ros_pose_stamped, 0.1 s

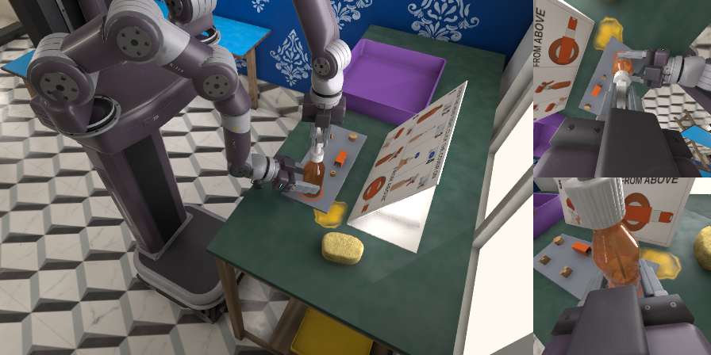R 464 115 59, 75 50 -43, 56 -83 0, 56. L 466 118 216, 0 0 -100, -94 -35 0, 20. Base. Camera 656 -504 814, -31 57 -76, 88 48 0
right_pose: {position: {x: 0.4642, y: 0.1153, z: 0.0585}, orientation: {x: -0.808, y: -0.246, z: -0.513, w: 0.154}}
right_gripper: {position: 0.0561}
left_pose: {position: {x: 0.4657, y: 0.1180, z: 0.2163}, orientation: {x: -0.821, y: 0.571, z: -0.002, w: 0.001}}
left_gripper: {position: 0.0201}
base: {forward: 0.0000, left: 0.0000, turn_left: 0.000}

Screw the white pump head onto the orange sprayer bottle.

right_pose: {position: {x: 0.4635, y: 0.1170, z: 0.0589}, orientation: {x: -0.801, y: -0.267, z: -0.509, w: 0.170}}
right_gripper: {position: 0.0405}
left_pose: {position: {x: 0.4658, y: 0.1182, z: 0.2154}, orientation: {x: -0.700, y: 0.714, z: -0.002, w: 0.000}}
left_gripper: {position: 0.0004}
